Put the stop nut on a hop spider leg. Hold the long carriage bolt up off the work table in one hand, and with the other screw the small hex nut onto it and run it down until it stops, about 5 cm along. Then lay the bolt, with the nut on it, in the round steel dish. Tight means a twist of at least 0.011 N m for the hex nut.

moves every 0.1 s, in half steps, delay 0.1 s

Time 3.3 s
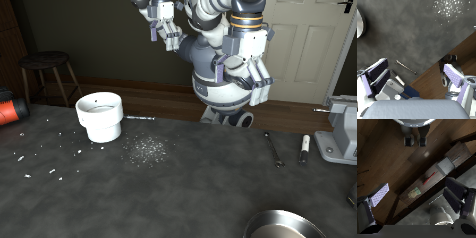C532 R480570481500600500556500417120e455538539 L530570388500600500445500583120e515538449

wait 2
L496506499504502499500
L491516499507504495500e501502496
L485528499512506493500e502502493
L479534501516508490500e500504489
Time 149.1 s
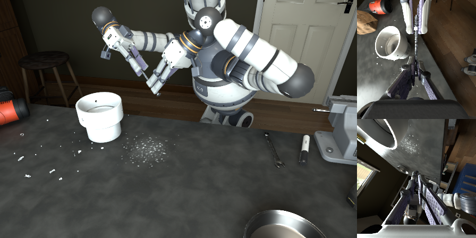C532 R464574436557549434555537575009e431578533 L478582422439579507555536575005e570570403

R500502500574562416500e502476510
R500500500572564416500
R500500500572564418500e503478509
R501500502572562418500
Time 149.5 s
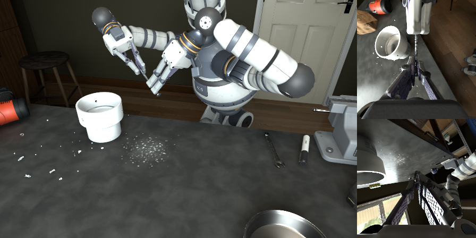C532 R464574436557550434581454535009e431573536 L478582422439579507555536575005e570570403

R500500500572562416500
R500500500572564416500
R501500502574564416500e507472512
R501500502574564416500
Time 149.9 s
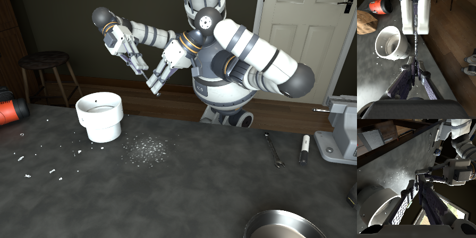C532 R464574437557550434541414471009e432567539 L478582422439579507555536575005e570570403

R500500500574564416500
R500498500572564418500e512470509
R502498499572564416500
R500500500572564416500
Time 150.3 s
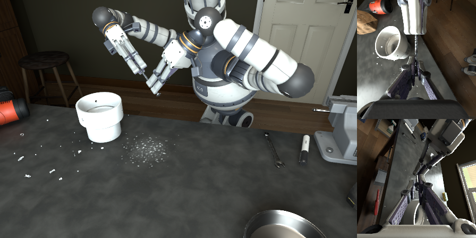C532 R464574437557550434471438427008e435561540 L478582422439579507555536575005e570570403

R500498500572564416500
R500500500574564418500e518468502
R500498500574564418500
R500500500572564416512
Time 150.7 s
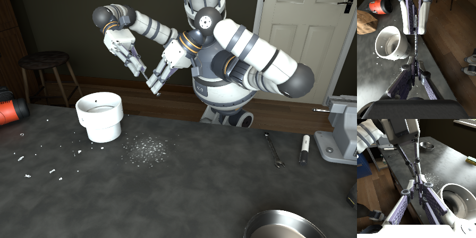C532 R464574437557550435425498434008e437556541 L478582422439579507555536575005e570570403

R500500500572564416500
R500498500567560422500
R499498498544538452500e514484497
R500500500518516480500
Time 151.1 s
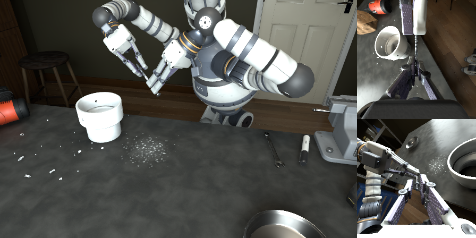C532 R464574436557550434426566486021e442549541 L478582422439579507556536575005e570570403

R500502500
R500500500500500500500
hold
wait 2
R500500500472476534500
